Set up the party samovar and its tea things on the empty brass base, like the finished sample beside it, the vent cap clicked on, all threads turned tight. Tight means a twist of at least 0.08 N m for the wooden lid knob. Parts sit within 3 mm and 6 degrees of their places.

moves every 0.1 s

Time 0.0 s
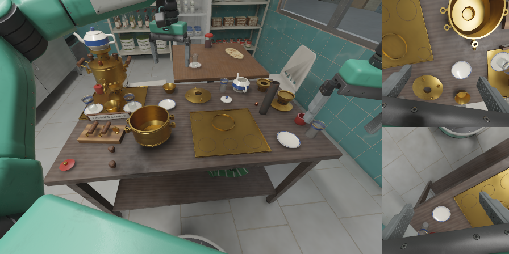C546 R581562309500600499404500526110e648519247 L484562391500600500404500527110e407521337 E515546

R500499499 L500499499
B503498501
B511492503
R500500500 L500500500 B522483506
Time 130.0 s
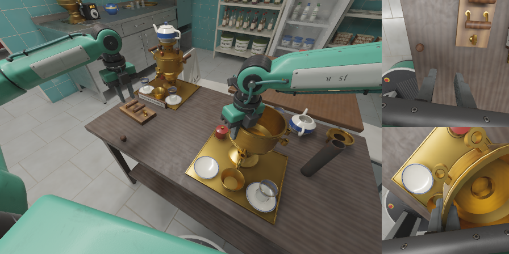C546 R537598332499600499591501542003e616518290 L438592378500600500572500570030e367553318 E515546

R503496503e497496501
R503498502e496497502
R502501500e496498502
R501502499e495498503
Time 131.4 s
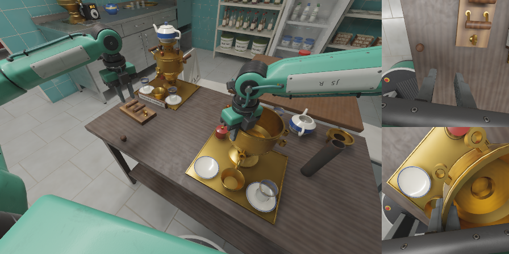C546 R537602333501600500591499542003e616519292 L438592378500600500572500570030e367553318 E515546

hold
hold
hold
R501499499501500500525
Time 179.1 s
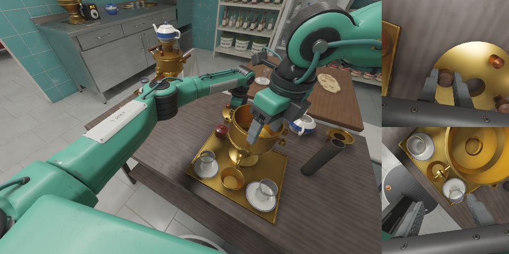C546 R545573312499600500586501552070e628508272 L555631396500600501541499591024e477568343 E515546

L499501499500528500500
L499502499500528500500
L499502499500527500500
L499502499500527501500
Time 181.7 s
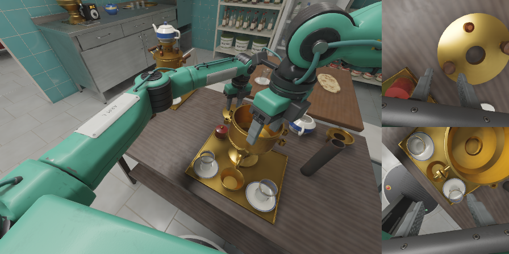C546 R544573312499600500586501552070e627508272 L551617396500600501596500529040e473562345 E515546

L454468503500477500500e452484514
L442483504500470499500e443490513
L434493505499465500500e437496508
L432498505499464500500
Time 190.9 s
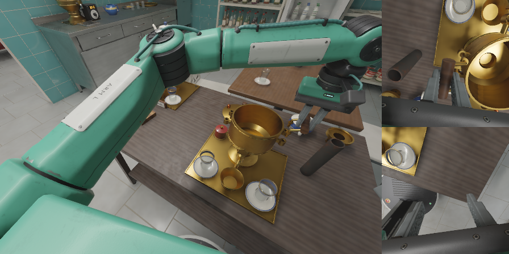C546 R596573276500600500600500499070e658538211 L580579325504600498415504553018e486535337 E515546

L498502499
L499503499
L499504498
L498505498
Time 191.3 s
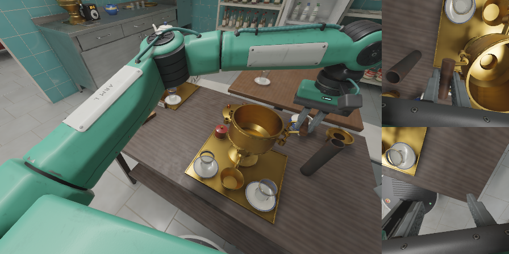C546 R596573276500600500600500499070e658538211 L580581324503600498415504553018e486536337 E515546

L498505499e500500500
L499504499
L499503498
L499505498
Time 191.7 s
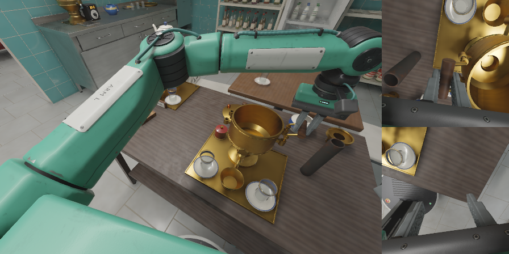C546 R596573276500600500600500499070e658538211 L580583324504600498415504553018e486536337 E515546

L499505500
L499498499
hold
hold
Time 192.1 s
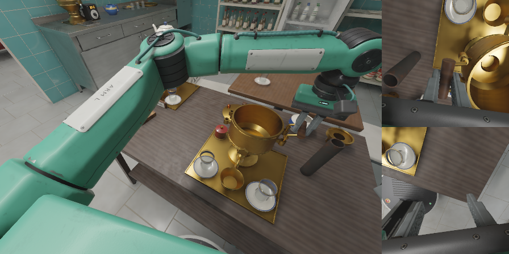C546 R596573276500600499600500499070e658538211 L580583324504600498415504553018e486536337 E515546

hold
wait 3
L498501500500501500500
L498503500
L499504500
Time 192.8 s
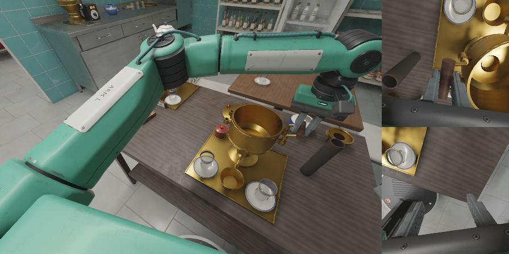C546 R596573276500600500600500499070e658538211 L580584324503600498416504554018e486537338 E515546

L499503500
L499503499
L499504499
L499504499
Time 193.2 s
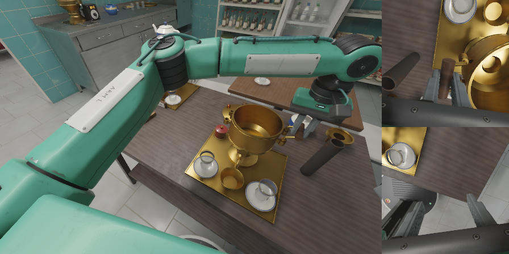C546 R596573276500600500600500499070e658538211 L580586324503600498416504553018e486538338 E515546

L499503499
L499499499
hold
hold
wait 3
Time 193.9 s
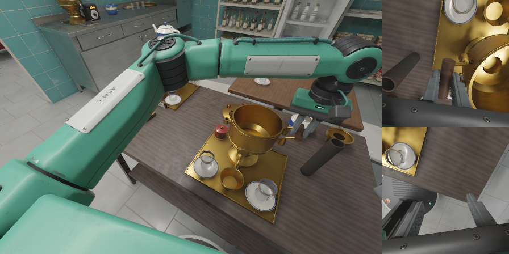C546 R596573276500600499600500499070e658538211 L580587324503600498416504553018e486538338 E515546

L498499500500500500514
hold
hold
hold
L499498499
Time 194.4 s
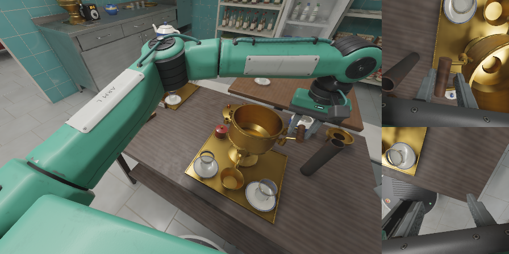C546 R596573276500600500600500499070e658538211 L580587324503600498416504553032e486538338 E515546

L499493499
L499485499500501499500
L497472500
L493461502
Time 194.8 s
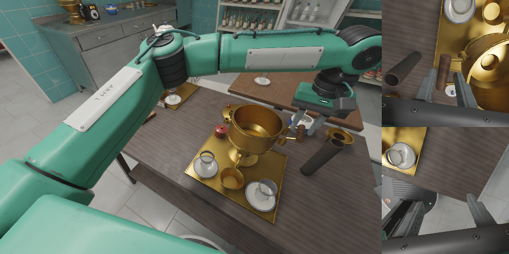C546 R596573276500600499600500499070e658538211 L580580324504600498416505554032e485536337 E515546

L482463508
L469471516e474486508
L456489525500501501500e460496515
L448504529500501501507e451506519
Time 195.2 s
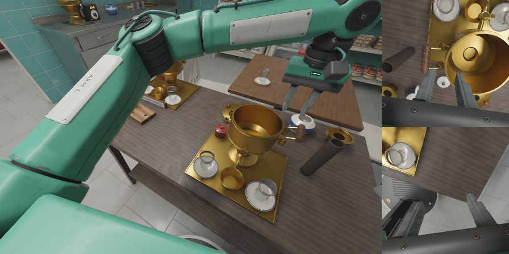C546 R596573276500600500600500499070e658538211 L568569332504600498416504555032e474530341 E515546

L445513530e447513519
L445514530500501501500e448513515
L445515530e448513511
L444515531501501501500e448514508
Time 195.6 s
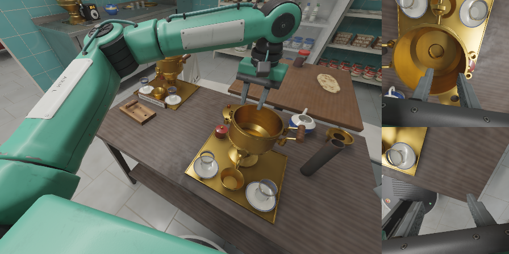C546 R596573276500600500600500499070e659538211 L544575345503600498417504556039e450535348 E515546

L445515530e448513504
L445514530500501500500
L445514530500501501500
L445514530500501501500
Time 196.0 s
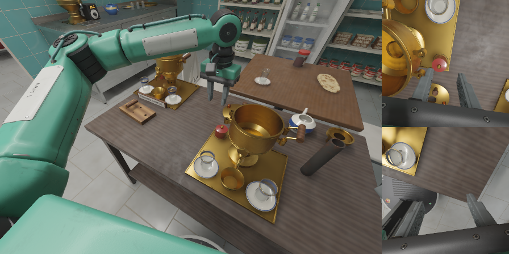C546 R596573276500600500600500499070e659538211 L520582359503600499418503557039e427541349 E515546

L445514530500501501500e455511493
L444515530501501501500e455510490
L444515530501501501500e459512489
L444514531e463511488
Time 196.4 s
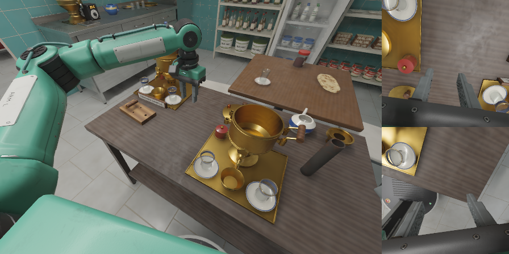C546 R596573276500600500600500499070e659538211 L496589373502600499419502559039e407547345 E515546

L445514531500501500500e466509487
L445515530500502500500e468510486
L444514531e471510486
L446514530501501501500e477507488
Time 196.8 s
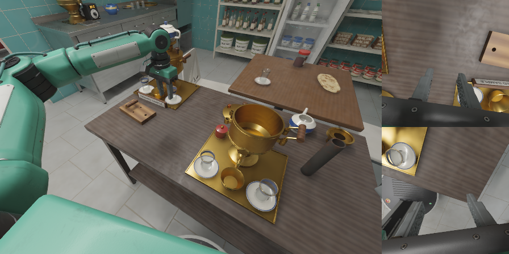C546 R596573276500600500600500499070e659538211 L472595387502600499420503560039e392551338 E515546

L445514530
L445515530501501501500
L446515530
L445514530501501501500
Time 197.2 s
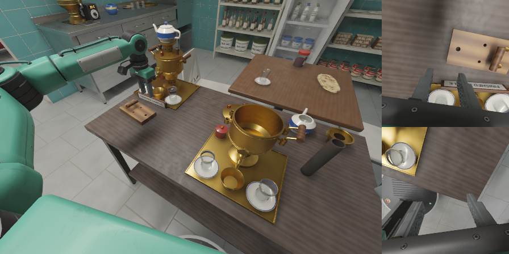C546 R596573276500600500600500499070e659538211 L449602401501600500421501561039e384555333 E515546

L446514530e493504495
L447515530500501501500e497504497
L457518524e501506500
L470522516e502508502
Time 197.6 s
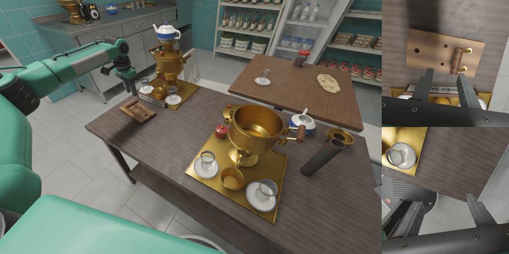C546 R597573276500600500600500499070e659538211 L426610414501600499422501562039e382557332 E515546

L485520509501501500500
L495516503
L499508500
hold
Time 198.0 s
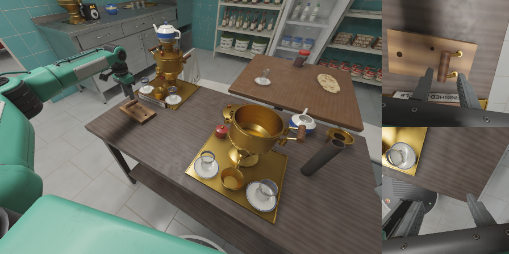C546 R596573276500600499600500499070e659538211 L422617417501600500423501563039e382560332 E515546

hold
L501499499
hold
L501499499
L502499498
hold
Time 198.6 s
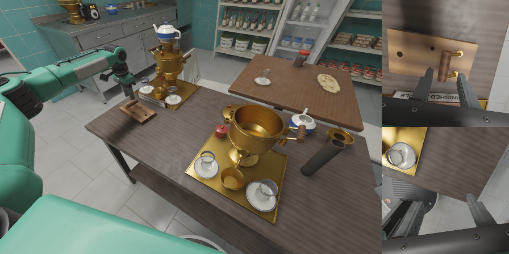C546 R596573276500600499600500499070e659538211 L423617417501600500422501563039e382560332 E515546

L501499499
hold
hold
L500505499
L500511499500499501500
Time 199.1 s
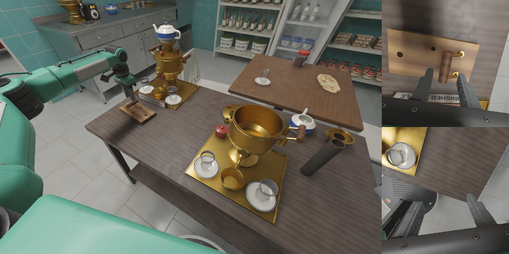C546 R596573276500600499600500499070e659538211 L423619417501600500422501563039e382560332 E515546

L499518499
L499523499
L499520498
L500513499
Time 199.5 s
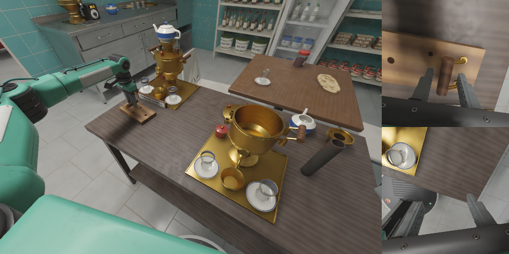C546 R597573276500600499600500499070e659538211 L423628416500600500422500562039e383564332 E515546

L500506499
hold
hold
L500498499501500500468
hold
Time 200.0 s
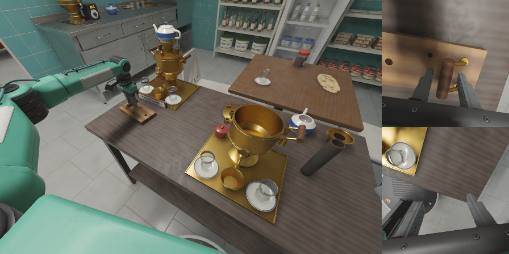C546 R596573276500600499600500499070e659538211 L423629416500600500422500562038e383565332 E515546

L500499499
hold
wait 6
L499499500
hold
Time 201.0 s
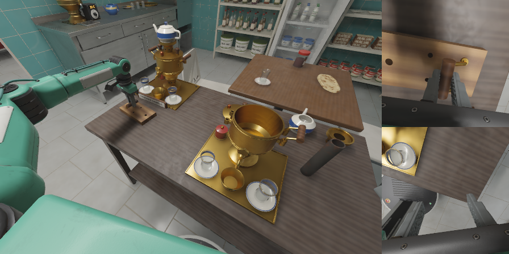C546 R596573276500600499600500499070e659538211 L423629416500600500422500562018e382565332 E515546

hold
L499495500
L499489500
L499480499e500489501
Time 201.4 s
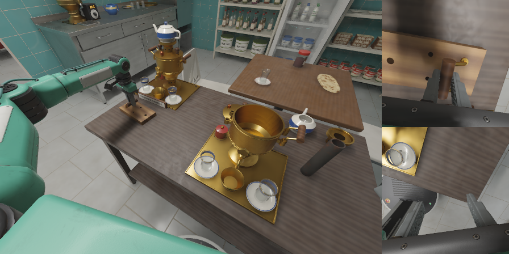C546 R596573276500600499600500499070e659538211 L423627417500600500422500563018e382564332 E515546

L500475499
L500478499
L500486499
L500493499
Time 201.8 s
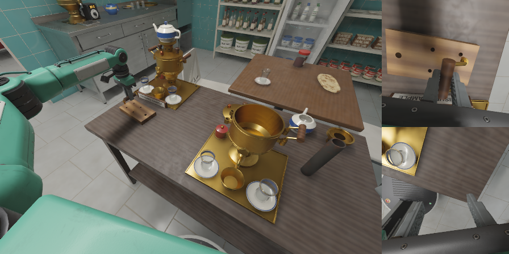C546 R596572276500600500600500499070e659538211 L422618417500600501422499562018e382559332 E515546

hold
hold
hold
R500496499e500495501 L500495499e503497502
R500490499e500489501 L500489499e503491502
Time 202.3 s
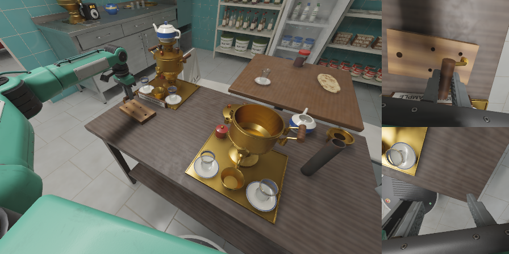C546 R596572276500600499600500499070e659538211 L423618416500600500422500562018e382559332 E515546

R500484499e500483501 L500483499e503485502
R500479498e500480502 L500479499e502481502
R500473499e500476502 L500474499e502478502
R500473499e500476502 L500473499e502477502
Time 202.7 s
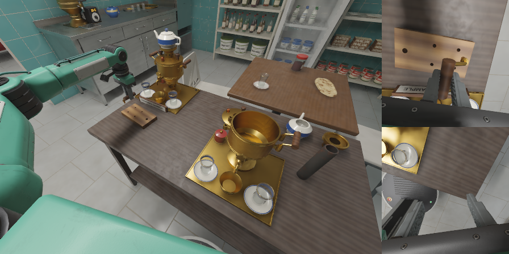C546 R597572276500600500600500499070e659538211 L423617417500600501422500562018e382560332 E515546

R500477499e500477502 L500475499e502478502
R500478499e500477501 L500477499e502479502
R499478499e500478501 L500478499e502479502
R499480498e500480501 L500480498e502481502
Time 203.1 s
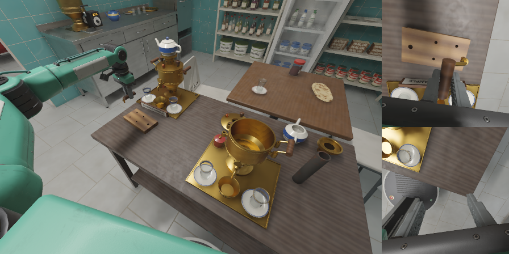C546 R596571276500600500600500499070e659537211 L423616417500600501422500562018e382559332 E515546

R500481498e500481501 L500480498e502482502
R500481499e500480501 L499479499e503481502
R500481499e500481502 L499480499e503482502
R500481499e500481502 L500480499e503482502
